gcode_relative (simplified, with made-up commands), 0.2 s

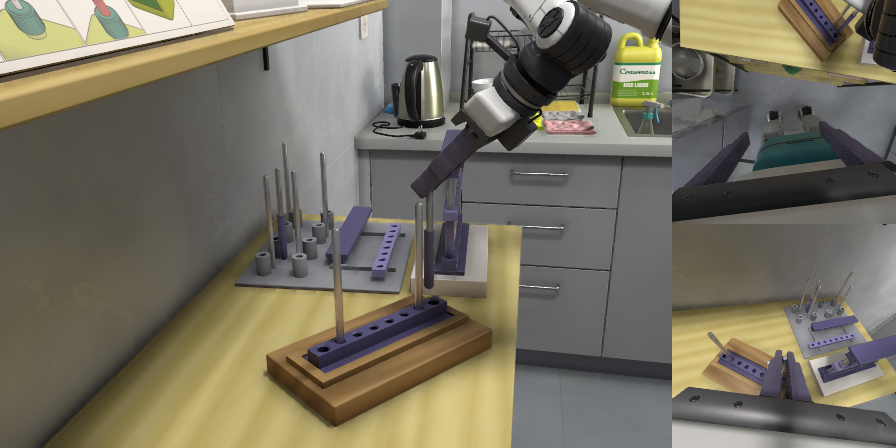R 461 -197 226, 55 -41 -73, -60 -80 -1, 9. L 210 34 327, 0 0 -100, 0 -100 0, 128. Camera 600 649 493, -2 -94 -35, -100 4 -4

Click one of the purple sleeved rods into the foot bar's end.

T1 G91 G1 X-2.9 Y2.4 Z-13.6 A0.0 B0.0 C0.0 S0.1
